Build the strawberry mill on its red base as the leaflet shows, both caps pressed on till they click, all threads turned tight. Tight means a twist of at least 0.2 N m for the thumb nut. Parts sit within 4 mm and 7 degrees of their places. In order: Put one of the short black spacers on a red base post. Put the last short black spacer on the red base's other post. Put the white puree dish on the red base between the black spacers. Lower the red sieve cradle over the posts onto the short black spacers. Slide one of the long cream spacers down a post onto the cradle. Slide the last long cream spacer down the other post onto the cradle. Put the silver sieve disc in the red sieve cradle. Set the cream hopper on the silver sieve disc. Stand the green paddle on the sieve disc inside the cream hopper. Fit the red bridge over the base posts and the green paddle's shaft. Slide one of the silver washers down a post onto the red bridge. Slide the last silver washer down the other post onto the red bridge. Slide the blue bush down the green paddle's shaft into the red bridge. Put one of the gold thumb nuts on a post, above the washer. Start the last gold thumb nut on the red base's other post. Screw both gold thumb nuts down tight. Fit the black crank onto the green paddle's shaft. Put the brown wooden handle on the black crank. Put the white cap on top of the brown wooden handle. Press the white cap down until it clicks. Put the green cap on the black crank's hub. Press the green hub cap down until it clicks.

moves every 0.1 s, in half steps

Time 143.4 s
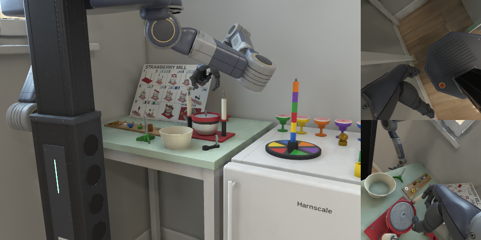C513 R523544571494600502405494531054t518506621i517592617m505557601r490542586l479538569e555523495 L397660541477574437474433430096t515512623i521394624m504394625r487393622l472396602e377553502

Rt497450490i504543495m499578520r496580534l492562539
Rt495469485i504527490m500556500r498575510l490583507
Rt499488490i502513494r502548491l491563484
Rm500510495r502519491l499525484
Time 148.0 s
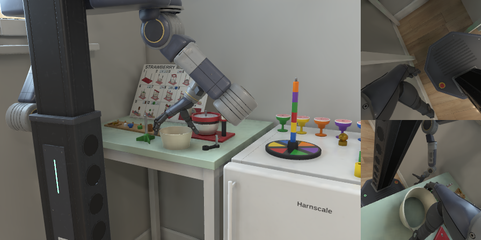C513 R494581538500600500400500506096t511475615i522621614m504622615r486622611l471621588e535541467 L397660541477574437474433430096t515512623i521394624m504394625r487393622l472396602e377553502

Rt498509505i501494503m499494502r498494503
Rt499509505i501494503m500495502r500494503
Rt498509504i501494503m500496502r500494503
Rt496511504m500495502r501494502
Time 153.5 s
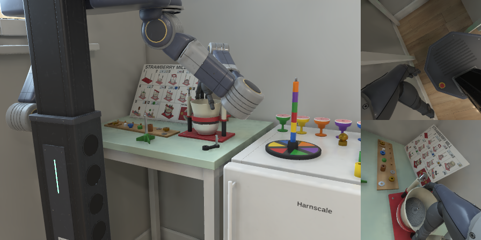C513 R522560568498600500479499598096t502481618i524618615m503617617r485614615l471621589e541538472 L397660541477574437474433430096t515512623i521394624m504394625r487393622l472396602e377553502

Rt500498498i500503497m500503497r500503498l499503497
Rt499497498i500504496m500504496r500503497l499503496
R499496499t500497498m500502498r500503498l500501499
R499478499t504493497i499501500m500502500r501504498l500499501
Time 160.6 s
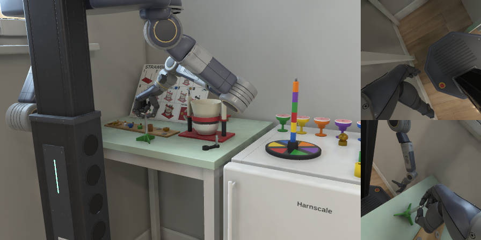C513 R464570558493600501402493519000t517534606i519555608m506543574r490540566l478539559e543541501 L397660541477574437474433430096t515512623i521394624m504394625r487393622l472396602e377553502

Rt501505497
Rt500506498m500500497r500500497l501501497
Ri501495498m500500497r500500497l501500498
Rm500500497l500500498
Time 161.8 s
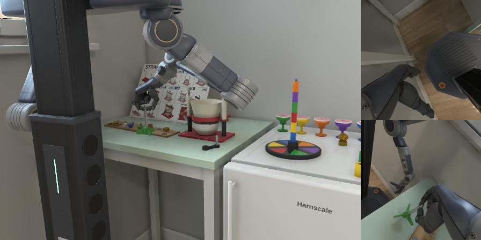C513 R464561559493600502403493522000t517535606i519554608m507544564r490541557l478541552e545538505 L397660541477574437474433430096t515512623i521394624m504394625r487393622l472396602e377553502

R504406496499526499500e521462533
R513402493500532500500r499502499e527454527
R521408490500534500500e527454519
R531420486500534500500e525458500
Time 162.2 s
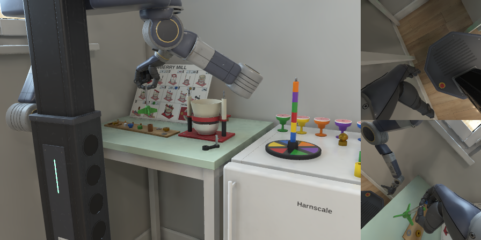C513 R467540557494600503410493543000t517535606i519554608m507545563r490543556l478542551e550529511 L397660541477574437474433430096t515512623i521394624m504394625r487393622l472396602e377554502

R543434483500534500500e524462479
R554454481500536500500e522476451
R562470478500536500500e512492429
R571484478499536499500e501506415
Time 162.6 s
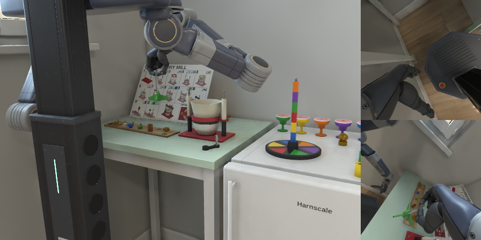C513 R479529554495600505425493566000t517535606i519554608m507545563r490543556l478542551e554524500 L397660541477574437474433430096t515512623i521394624m504394625r487393622l472396602e377554502

R574492481499536499500e492514412
R574496492500536500500e486514421
R572496502500534500500
R569496513499534499500
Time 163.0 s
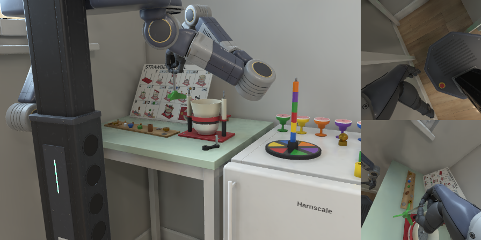C513 R494528552496600506444492582000t517535606i519554608m507545563r490543556l478542551e551528483 L397660541477574437474433430096t515512623i521394624m504394625r487393622l472396602e377554502

R566494525499536499500
R566494536500536500500
R563496544501536499500
R559500549500536497500e513482510
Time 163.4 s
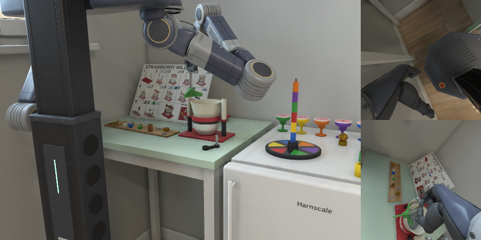C513 R511527559498600507471493596000t517535606i519554608m507545563r490543556l478542551e552527480 L397660541477574437474433430096t515512623i521394624m504394625r487393622l472396602e377553502

R555504550500534497500e513480516
R549514544500534500500e504496513
R541524538501532499500e499508510
R524532524501526499500e491518503
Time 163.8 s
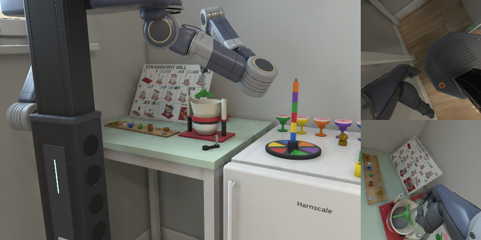C513 R523530569500600506497494600000t517535606i519554608m507545563r490543556l478542551e553525483 L397660541477574437474433430096t515512623i521394624m504394625r487393622l472396602e377553502

R510538510501518499500e484524493
R501530501501510499500
R499520499
hold
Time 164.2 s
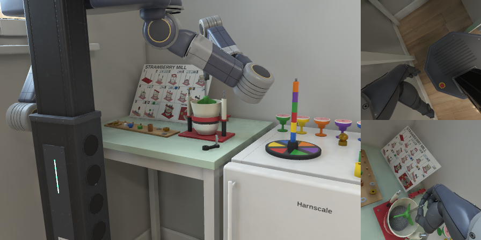C513 R524537571501600507506493600000t517535606i519554608m507545563r490543556l478542551e550530482 L397660541477574437474433430096t515512623i521394624m504394625r487393622l472396602e377553502

R497502500
hold
hold
hold
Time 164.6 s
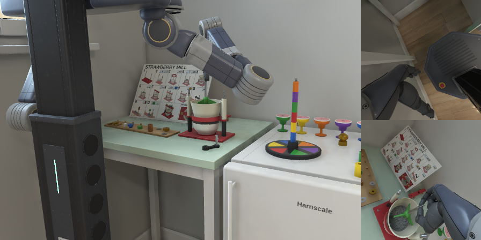C513 R524538571501600507506493600000t517535606i519554608m507545563r490543556l478542551e550530481 L397660541477574437474433430096t515512623i521394624m504394625r487393622l472396602e377553502

hold
R497498497
hold
R497498497
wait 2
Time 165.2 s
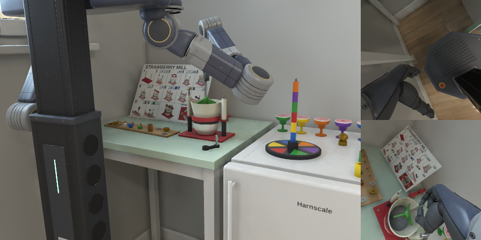C513 R524538571501600507506493600000t517535606i519554608m507545563r490543556l478542551e550530481 L397660541477574437474433430096t515512623i521394624m504394625r487393622l472396602e377553502

R499506499501508501500
R499514499503514500500
R497520497503512500500
R496524499503508500500
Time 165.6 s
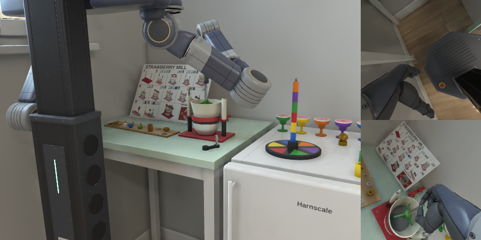C513 R524541571501600508513492599000t517535606i519554608m507545563r490543556l478542551e547533480 L397660541477574437474433430096t515512623i521394624m504394625r487393622l472396602e377553502

R496522499
R499518499
R499520499
R499524499
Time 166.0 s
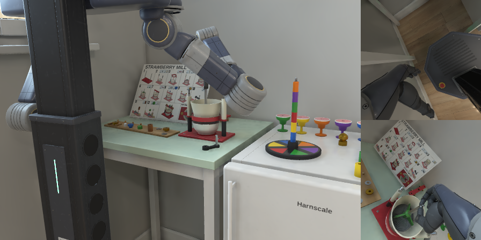C513 R524546571501600509515491599000t517535606i519554608m507545563r490543556l478542551e544537478 L397660541477574437474433430096t515512623i521394624m504394625r487393622l472396602e377553502

R499522499e490508487
R497518497e492504489
R499510499
hold
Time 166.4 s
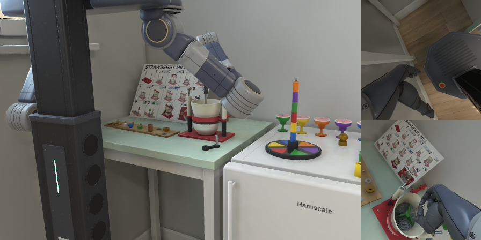C513 R524550571501600509515491598000t517535606i519554608m507545563r490543556l478542551e541539475 L397660541477574437474433430096t515512623i521394624m504394625r487393622l472396602e377553502

Rt502505498
hold
Rt501504499i500496498
Rt500501499i500499499
Rt500499500i500501500
Rt500498500i500502500
Rt500496502i500503500
Rt500495502i500504500
Rt500492502i499509500m500499505r500498504l501498502
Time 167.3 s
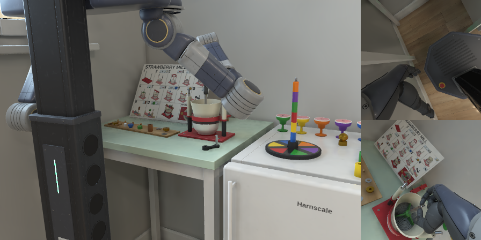C513 R524550571501600509515491599003t517532607i519557608m507545563r490543556l478542551e541539475 L397660541477574437474433430096t515512623i521394624m504394625r487393622l472396602e377553502

Rt500497499m500500506r500499504l501497503
Rt500500499m500500506r500498507l500498505
Rm500500506r500500504
Rm500499505r500500503l501500502
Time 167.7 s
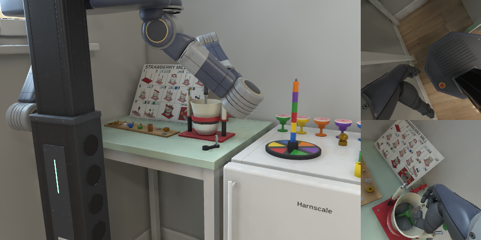C513 R524550571501600509515491599011t517529607i518565608m507544570r490541562l478539556e541539475 L397660541477574437474433430096t515512623i521394624m504394625r487393622l472396602e377553502

Rr500500502l501500502
R499496499r500500502
R497484497r500500502l500500502
R497472497l500500502
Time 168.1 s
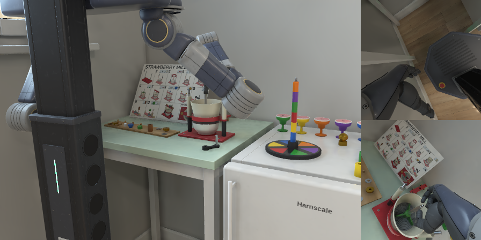C513 R524549571501600509515491599010t517529607i518565608m507543574r490541565l479539558e542538476 L397660541477574437474433430096t515512623i521394624m504394625r487393622l472396602e377553502

R497468497r500499501
R497468497r500499501
R497480497
hold
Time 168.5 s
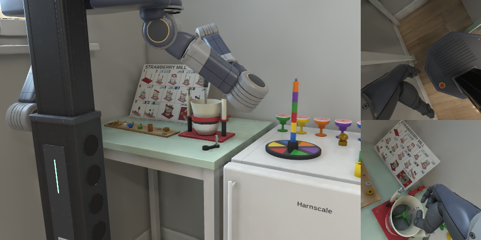C513 R524543570501600509515491599010t517529607i518565608m507543574r490540566l478539560e546535478 L397660541477574437474433430096t515512623i521394624m504394625r487393622l472396602e377553502

hold
hold
Rt500497504i499504506m499500505
Rt501487513i500517515m499502521
Rt501475517i502531516m498523542
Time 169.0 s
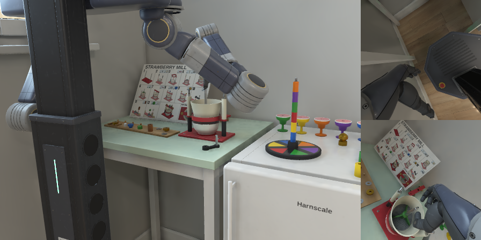C513 R524543570501600509515491599024t518521616i517577620m506543588r490540566l478539560e546535478 L397660541477574437474433430096t515512623i521394624m504394625r487393622l472396602e377553502

Rt499467512i505532509m500555544
Rt498474504i506522501m501553528
Rt497485499m502539508
Rt498493498m501517500
